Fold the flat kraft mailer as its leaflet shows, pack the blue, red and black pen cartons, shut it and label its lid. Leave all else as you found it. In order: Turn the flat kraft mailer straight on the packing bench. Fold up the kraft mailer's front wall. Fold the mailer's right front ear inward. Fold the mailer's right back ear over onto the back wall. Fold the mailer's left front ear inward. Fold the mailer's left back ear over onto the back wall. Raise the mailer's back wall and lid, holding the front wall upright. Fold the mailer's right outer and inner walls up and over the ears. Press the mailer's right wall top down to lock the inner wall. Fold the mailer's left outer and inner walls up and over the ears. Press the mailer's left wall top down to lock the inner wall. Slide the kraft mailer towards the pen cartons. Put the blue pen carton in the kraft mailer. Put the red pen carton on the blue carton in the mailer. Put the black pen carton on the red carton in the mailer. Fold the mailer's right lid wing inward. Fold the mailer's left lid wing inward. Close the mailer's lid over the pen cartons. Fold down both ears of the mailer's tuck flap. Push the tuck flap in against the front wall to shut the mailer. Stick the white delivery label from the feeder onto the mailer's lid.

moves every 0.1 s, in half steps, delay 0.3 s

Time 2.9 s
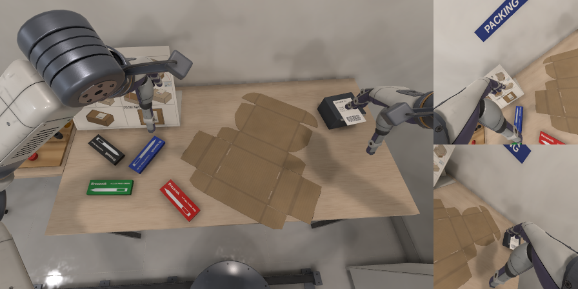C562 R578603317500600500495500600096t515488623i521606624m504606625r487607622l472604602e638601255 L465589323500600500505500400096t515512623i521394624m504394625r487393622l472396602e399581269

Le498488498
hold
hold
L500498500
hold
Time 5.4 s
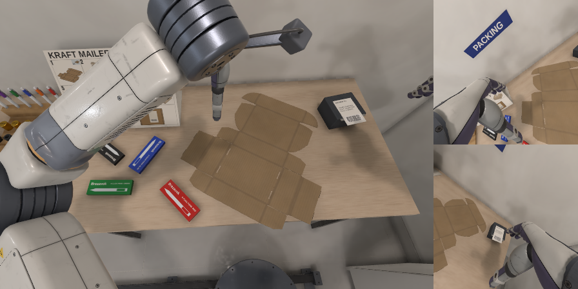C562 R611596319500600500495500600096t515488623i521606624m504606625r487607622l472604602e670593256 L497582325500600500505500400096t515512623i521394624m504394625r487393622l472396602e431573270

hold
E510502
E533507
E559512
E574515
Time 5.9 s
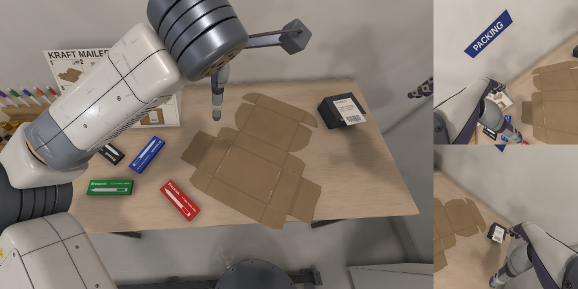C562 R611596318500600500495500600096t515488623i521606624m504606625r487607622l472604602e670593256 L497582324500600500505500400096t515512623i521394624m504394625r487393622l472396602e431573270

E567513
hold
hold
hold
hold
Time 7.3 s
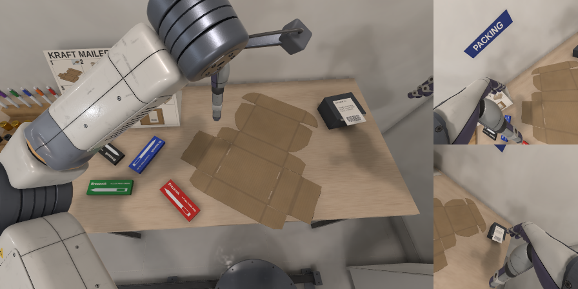C562 R610596318500600500495500600096t515488623i521606624m504606625r487607622l472604602e670593256 L497582324500600500505500400096t515512623i521394624m504394625r487393622l472396602e431573270

R451522486485510541500e506506487
R444522483480512548500e508508483
R436520478475516553500e511508479
R433516474471522559500e511508477
R429512469462526566500e511508475
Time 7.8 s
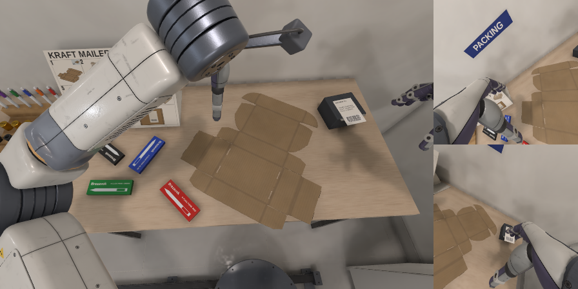C562 R603600317482598495498505600096t515488623i521606624m504606625r487607622l472604602e671595254 L497582324500600500505500400096t515512623i521394624m504394625r487393622l472396602e431573270

R427506467453530571500e511510475
R429498467443534574500e511506475
R435488470434540577500e512506471
R443480475424544577500e512506471
R454476482416548579500e514506465
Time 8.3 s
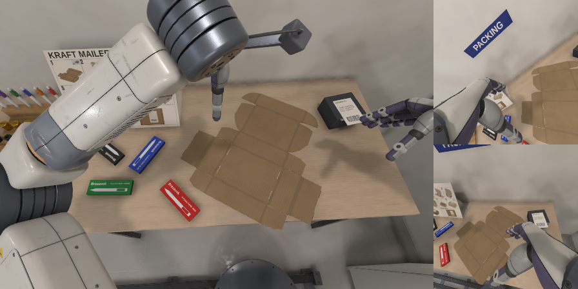C562 R583603309431569478507536593096t515488623i521606624m504606625r487607622l472604602e674597249 L497582324500600500505500400096t515512623i521394624m504394625r487393622l472396602e431573270

R466474494408550580500e512504467
R479474506398552578500e512500467
R494480517392550578500e512498469
R507488529388552577500
R520502537384552575500
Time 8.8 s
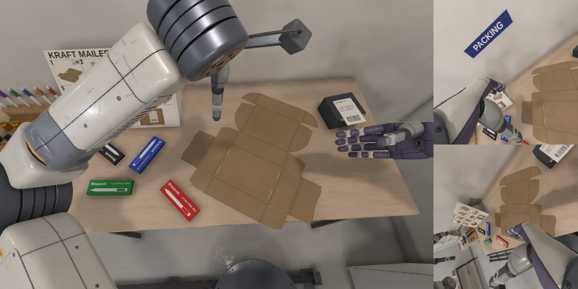C562 R569596304400498490494587549096t515488623i521606624m504606625r487607622l472604602e676598242 L497582324500600500505500400096t515512623i521394624m504394625r487393622l472396602e431573270

R529516542384550573500
R539532543384550573500
R545546542387550571500
R550558536391550567500
R551568528398548564500
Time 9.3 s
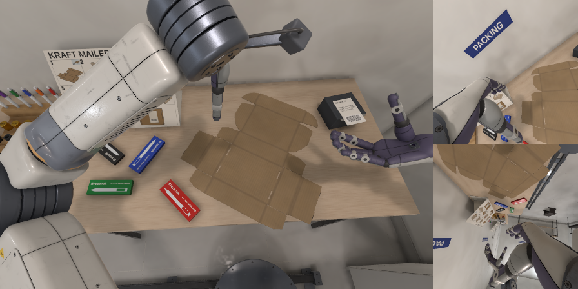C562 R572592314427461557440577477096t515488623i521606624m504606625r487607622l472604602e679597235 L497582324500600500505500400096t515512623i521394624m504394625r487393622l472396602e431573270

R554576521402550563500
R553578512410548558500
R550578504417548554500e504492482
R547576498428544548500e504488486
R543572493436544543500e503486490
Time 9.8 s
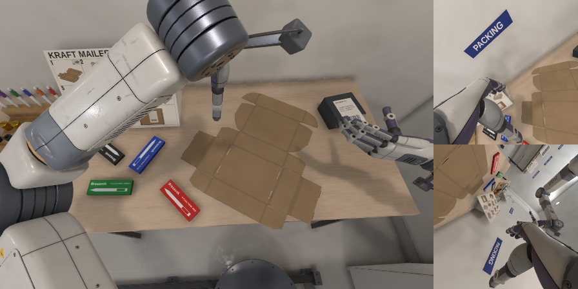C562 R586609324474508596403500474096t515488623i521606624m504606625r487607622l472604602e681595229 L497582324500600500505500400096t515512623i521394624m504394625r487393622l472396602e431573270

R538564488445540538500
R532556486452536532500
R526546485461530525500
R522536487470524518500
R515526490480516514500
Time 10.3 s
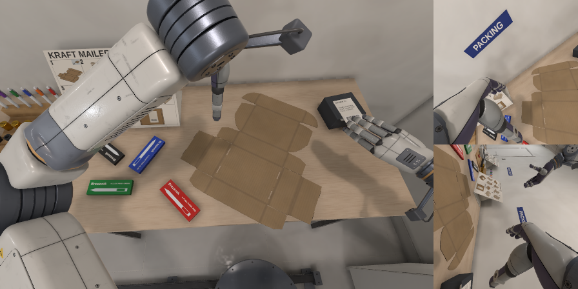C562 R598629323496558581412460524096t515488623i521606624m504606625r487607622l472604602e682593225 L497582324500600500505500400096t515512623i521394624m504394625r487393622l472396602e431573270

R509516493489510507500
hold
R500500500498500500500
hold
hold
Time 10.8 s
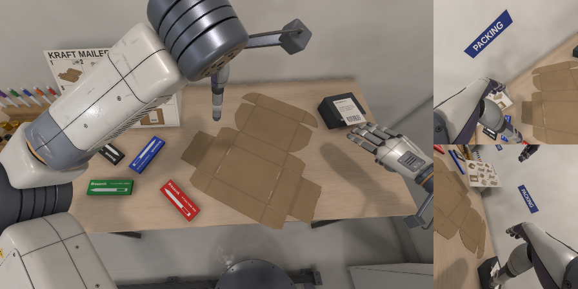C562 R603638319499575566425455549096t515488623i521606624m504606625r487607622l472604602e682591224 L497582324500600500505500400096t515512623i521394624m504394625r487393622l472396602e431573270

hold
R484516502492496501500 L494538501502512498500
R465532506482492502500 L487576505504524498500
R448544510476490501500 L479610508504534497500
R446544512476488501500 L477618509506538497500
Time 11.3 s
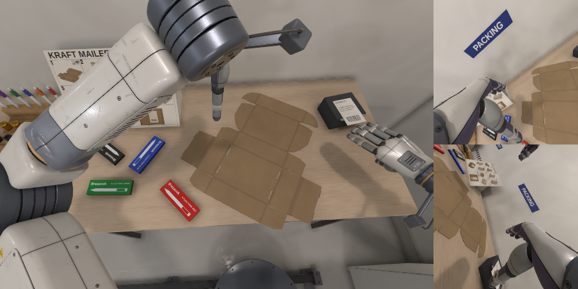C562 R603638319499576565425456550096t515488623i521606624m504606625r487607622l472604602e682591224 L497582324500600500505500400096t515512623i521394624m504394625r487393622l472396602e431573270

R446546510476488501500 L479620508506538497500
R446546510474488501500 L481620506506538497500e456556434
R446548510474488501500 L481620506507538495500e462546435
R446548510473488503500 L479622508507538495500
R446548510473488503500 L477620509507538495500
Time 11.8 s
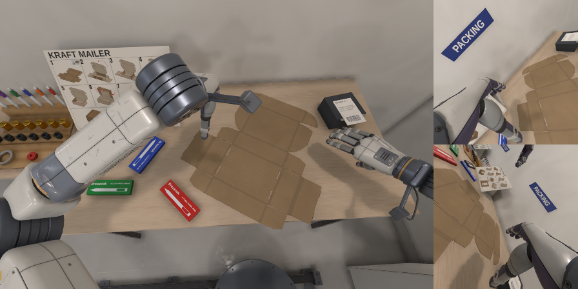C562 R592648321493586551422464551096t515488623i521606624m504606625r487607622l472604602e678601234 L493606326502600504479504402096t515512623i521394624m504394625r487393622l472396602e421589259

R446548512473488503500 L479620508506538497500
R446548512474488501500 L479620508506538497500
R448550510474488501500 L479622508506538497500
R450550510476490501500 L477622509507538495500
R457550509480490502500 L479620508507536495500
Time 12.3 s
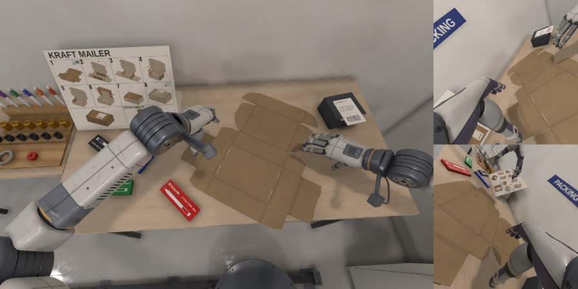C562 R578660322488595529417474549096t515488623i521606624m504606625r487607622l472604602e670608249 L488635328507599507449510415096t515512623i521394624m504394625r487393622l472396602e414599246

R469548504486494502500 L483612508508532497500
R482544502492496501500 L487604507506528499500e519540506
R492540501 L496586503504518498500
R494536499e489510505 L500568502502508500500
R498528500500500500500 L502550500
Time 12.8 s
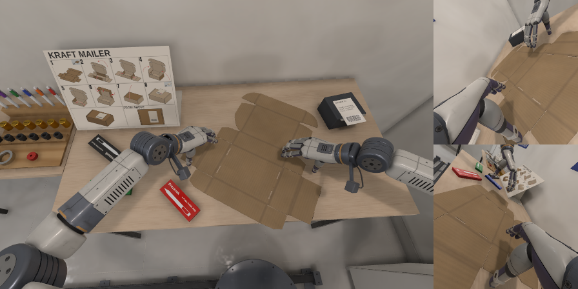C562 R567672324485598509413482546096t515488623i521606624m504606625r487607622l472604602e660614260 L484665330513599509426516435096t515512623i521394624m504394625r487393622l472396602e416609243

R500522500 L500534500
L500518500
R500506498
hold
hold
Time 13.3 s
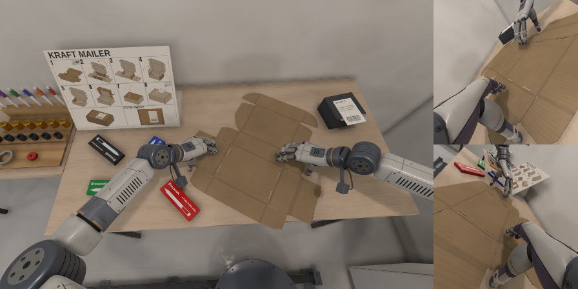C562 R566680324485599508413483546096t515488623i521606624m504606625r487607622l472604602e657617262 L483680331514598510421517441096t515512623i521394624m504394625r487393622l472396602e420616244

R492504499 L510504503
R484502496500500502500t501500500 L517502506
R478502495t502500500 L523500507502500498500
R482502498 L521500507t500497501
R493502509t502502501 L519500506
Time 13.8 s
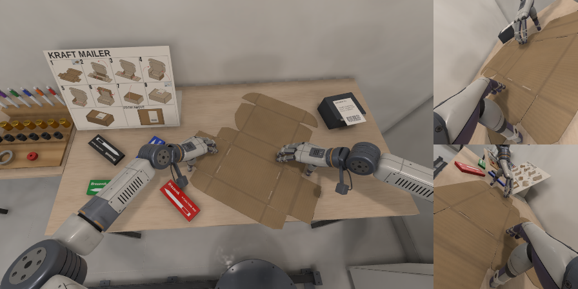C562 R565680324486599508412484545096t514487623i521606624m504606625r487607622l472604602e657617262 L483680331513599509421516441096t515513623i521394624m504394625r487393622l472396602e420616245

R508502521502502502500t502503501 L517502506
R518502532502504502500t502504502 L519502494t501497501
R524502535502506500500t500504501 L523502477500502500500
R528502538500506500500t498504501 L529502461500504500500
R530502538 L534502454500506498500t503497501
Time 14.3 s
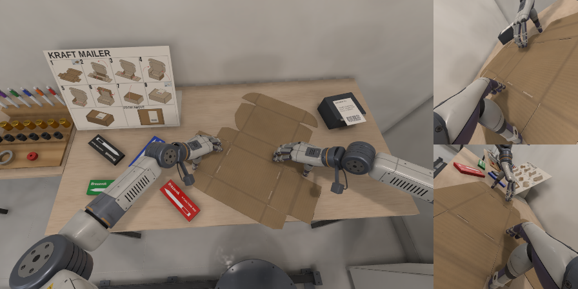C562 R563680325485599508413483546096t516486622i521606624m504606625r487607622l472604602e655618263 L488680332513599510421517441096t514514622i521394624m504394625r487393622l472396602e422617247

R529502542500504502500t498504501 L538502452500506498500
R527502544502506502500t498503501 L540502452500506498500
R525502545502506500500 L542504451500508498500t504498501
R523502547502506500500 L542504449498508498500
R518502549500506500500 L542504449498506500500t504497501e495500493
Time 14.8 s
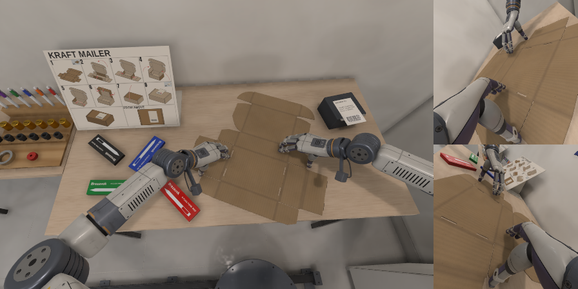C562 R569680333485599508415483549096t516488623i521606624m504606625r487607622l472604602e654617264 L495680324514599510419517444096t513512623i521394624m504394625r487393622l472396602e420617245

R512502548500506502500 L540502450500506500500t504497501
R506502547500506502500 L539502456500506498500t504497501
R505502545502506500500 L537502464
R501502542502506500500t500502500e478498519 L526504481
R501502538502506500500t500502500 L516504498
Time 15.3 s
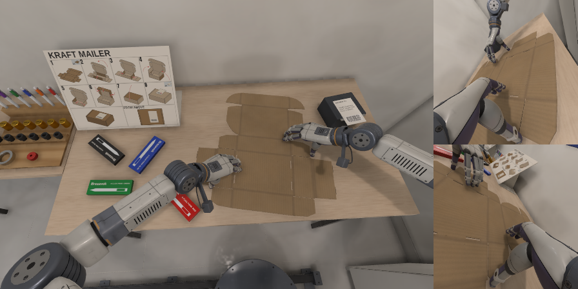C562 R574680344486599509417483553096t515489623i521606624m504606625r487607622l472604602e651618267 L504680313514599509416517449096t515512623i521394624m504394625r487393622l472396602e419617243

R499504526t499502500
R501502512t499502500 L504502502
R507496509 L497494496t501496501
R512484514t499502501 L491484489500502498500
R514466516502502500500 L490466487
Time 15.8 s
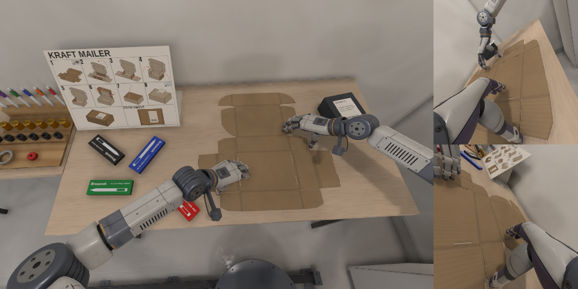C562 R575680354486599510420483557096t516487622i521606624m504606625r487607622l472604602e646618272 L510680308515599509415517451096t517513623i521394624m504394625r487393622l472396602e420619243

R511454511t501498500 L489454489t498502500
R505466505 L493464493
R502484502
Lt499501500
hold
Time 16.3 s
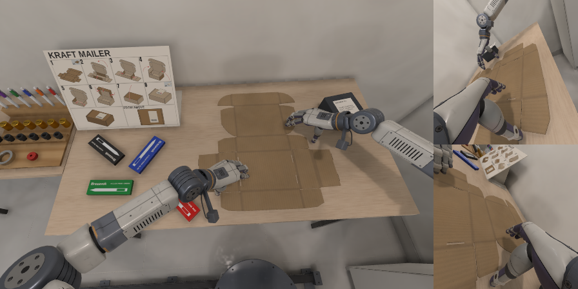C562 R577675357486598511420483558096t514489623i521606624m504606625r487607622l472604602e647615272 L509675306515598509414518451096t517510624i521394624m504394625r487393622l472396602e418615241

hold
Rm500499500
Ri498500500m500485500r500492501l500498501
Ri496500500m500453485r500462496l502480507
Ri495500499m501444465r502437471l505448498
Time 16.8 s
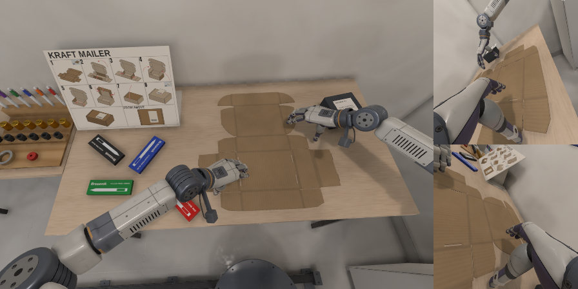C562 R577673357486598511420482558096t515488623i521606624m504606625r487607622l472604602e648615272 L508673306515598508414518451096t515512623i521394624m504394625r487393622l472396602e417614241

Rm502457453r502445450l507438471
Rm502481463r502472451l505457452
Rr501495472l502486460
Ri499500500l501499484
Rr500501497l501500498
